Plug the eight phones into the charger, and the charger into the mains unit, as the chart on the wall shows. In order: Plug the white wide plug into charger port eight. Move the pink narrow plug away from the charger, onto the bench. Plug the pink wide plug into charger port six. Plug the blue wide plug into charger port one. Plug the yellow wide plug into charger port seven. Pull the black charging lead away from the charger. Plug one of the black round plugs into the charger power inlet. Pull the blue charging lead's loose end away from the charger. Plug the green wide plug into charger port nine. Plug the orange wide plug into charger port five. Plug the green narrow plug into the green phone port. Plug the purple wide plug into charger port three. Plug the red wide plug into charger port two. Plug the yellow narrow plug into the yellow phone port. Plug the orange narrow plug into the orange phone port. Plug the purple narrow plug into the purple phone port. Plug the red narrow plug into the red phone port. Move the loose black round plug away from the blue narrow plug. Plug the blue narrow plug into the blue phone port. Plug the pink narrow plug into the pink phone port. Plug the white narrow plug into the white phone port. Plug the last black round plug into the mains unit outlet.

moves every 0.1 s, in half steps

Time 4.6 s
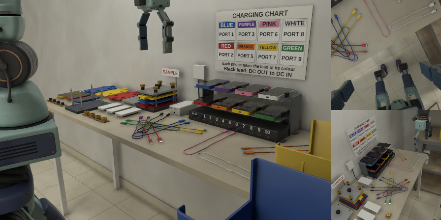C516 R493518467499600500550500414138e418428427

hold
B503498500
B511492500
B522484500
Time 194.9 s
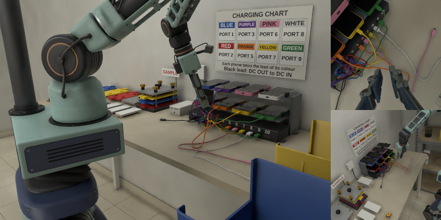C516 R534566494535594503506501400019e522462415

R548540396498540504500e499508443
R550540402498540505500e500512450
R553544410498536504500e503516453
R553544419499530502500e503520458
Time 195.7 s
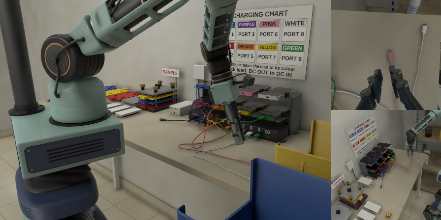C516 R558586457526596487456500410019e523471394

R538528449499520502500e506524476
R523520468500512500500
R511510485500506500500
hold
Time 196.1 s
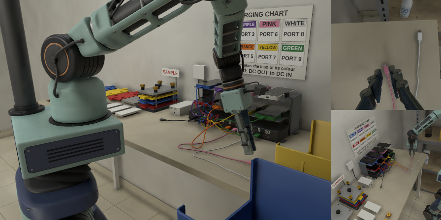C516 R562589451524596485448499414019e524475390

hold
hold
hold
R499512502500502500500
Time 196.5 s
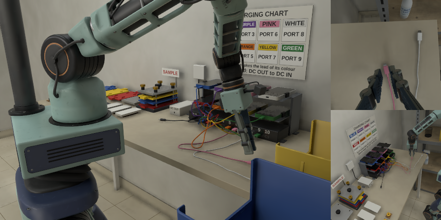C516 R562589451524596485448499414019e524474390

R501524503
R502530501
R500530500
R499528502501500498500
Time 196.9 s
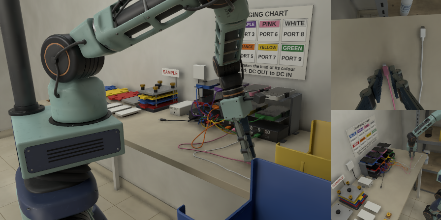C516 R562596451524596485448499415019e527478392

R500522500501500498481
R500512500
hold
hold
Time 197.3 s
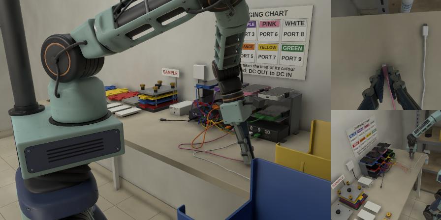C516 R562598451525596485448500415011e528480393

hold
hold
R500496500
R500484500e496496494
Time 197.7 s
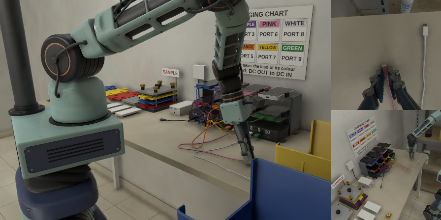C516 R562598451525596485448500415011e527479393

R499468502e490486493
R497456516500490500500e487476499
R495448535500474500500e487472505
R494436559497456501500e486468511
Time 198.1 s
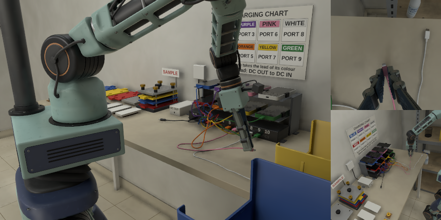C516 R562587456527596488460500408011e525475392

R492426577500444500500e485468513
R493424586500440500500e489474515
R494430587500440500500e495484515
R502446586500444500500e506500520
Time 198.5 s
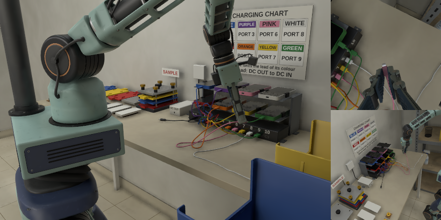C516 R560571475529596501504499400011e523469395

R507462584500448500500e514512524
R511472584500450500500e518520528
R512476582502452501500e521522531
R514478583502452501500e522524534
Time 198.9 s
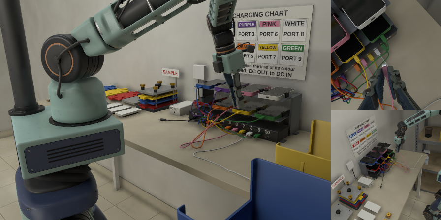C516 R562565494526596511541500409011e526473402

R512478582501454498500e521526537
R510478577501456498500e518528534
R509482563501460498500
R508488545503472499500
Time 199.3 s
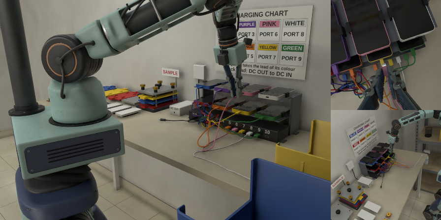C516 R565560509521596519568500426011e531478410

R509494528501486498500
R511496520
R512498518500500500500
R508500512
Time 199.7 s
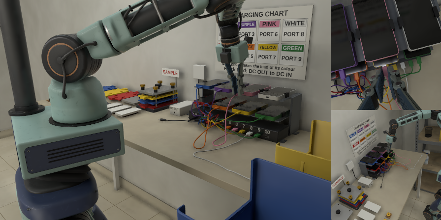C516 R567560514521596520570500429011e532480415

hold
hold
hold
hold
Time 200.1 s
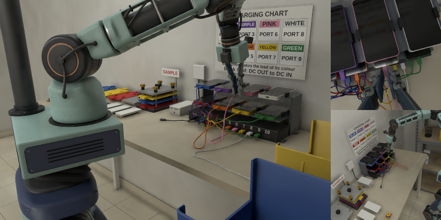C516 R567560514521596520570500429011e532480415

hold
R505500502
R510500507
R510500507
R508500508
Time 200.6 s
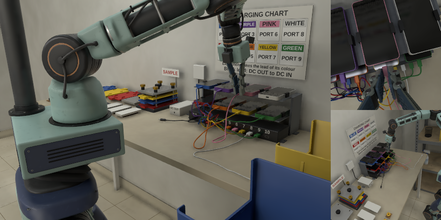C516 R569560515520596520570500429011e532481417

R509500508
R510500511
R514500513
R516500514
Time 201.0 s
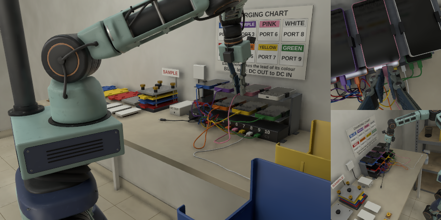C516 R570560516520596519570500429011e532481419

R514500513
hold
R507500505503500497500e503508493
R504500502e503506488
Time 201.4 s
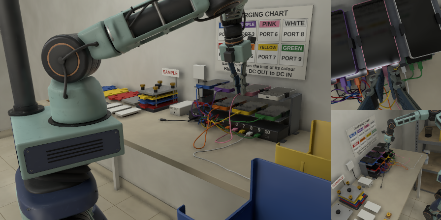C516 R570560516520596519570500429011e533482419

R500500500
R499500497
hold
hold
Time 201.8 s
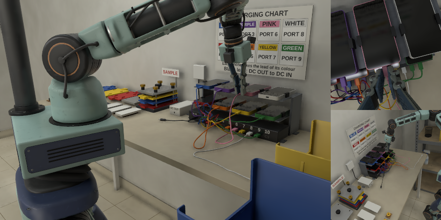C516 R570560516521596521570500429011e533482417

R498500499499500502510
R498500499499500502508
R498498499500500500500
hold
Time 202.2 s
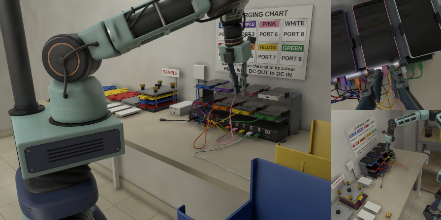C516 R570560516520596520570500429019e533482417

R497492497
R494480493
R490474478500506500500
R486480457500518500500
